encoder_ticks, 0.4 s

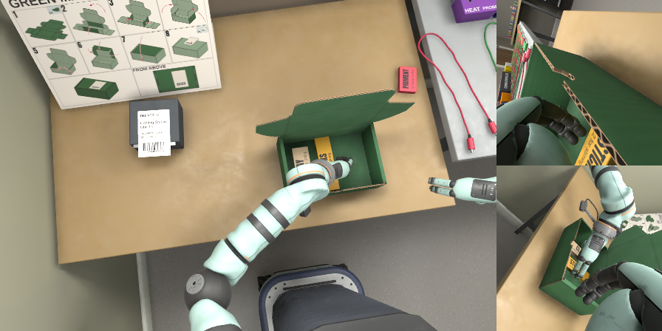R joints 26 62 -15 127 101 -89 2, 403 -229 995, 17 -12 -98, 35 94 -5, 63, tips 13 1 104, 17 77 105, 3 77 105. L joints 49 22 -52 82 67 -61 -27, 519 -19 847, 42 5 -91, -1 100 5, 46, tips 12 -10 104, 18 -68 105, 4 -69 105. Torso joints 293. Base. Camera 354 203 1810, 20 -3 -98, -15 -99 0
2339,2751,1875,3491,3199,1036,2072,63,13,1,104,17,77,105,3,77,105,2608,2299,1461,2981,2814,1357,1737,46,12,-10,104,18,-68,105,4,-69,105,293,0,0,2048

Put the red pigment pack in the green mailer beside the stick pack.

2339,2751,1875,3491,3199,1036,2073,64,13,1,104,17,77,105,4,77,105,2648,2367,1485,3121,2873,1238,1872,46,13,-11,104,17,-67,105,4,-69,105,293,0,0,2048
